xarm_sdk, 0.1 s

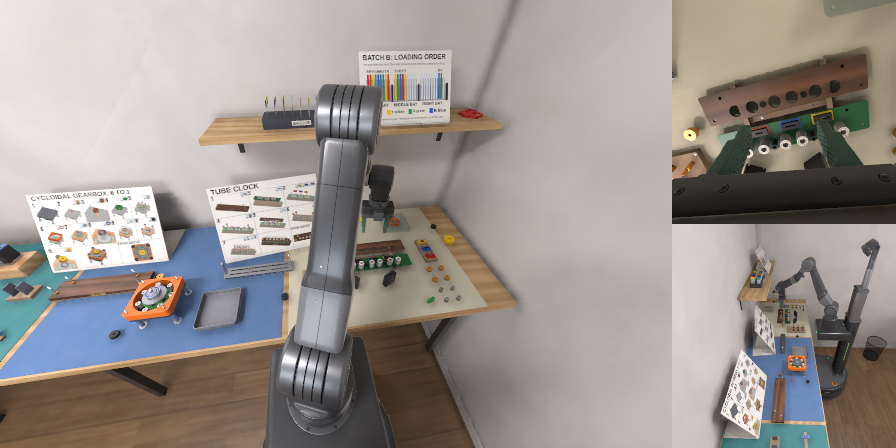R 519 -252 138, 0 1 -100, -17 -99 -1, 70. Base. Head -9 41. Camera -85 -14 723, 74 -11 -66, -15 -99 0
arm.set_servo_cartesian([518.9, -252.2, 137.9, -179.6, 0.0, -9.8])
arm.set_gripper_position(542)
base.move(0.0, 0.0, 0.0)
head.move(-8.5, 41.4)

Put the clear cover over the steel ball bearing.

arm.set_servo_cartesian([550.5, -282.8, 128.0, -180.0, 0.0, -10.1])
base.move(0.0, -0.2, 0.0)
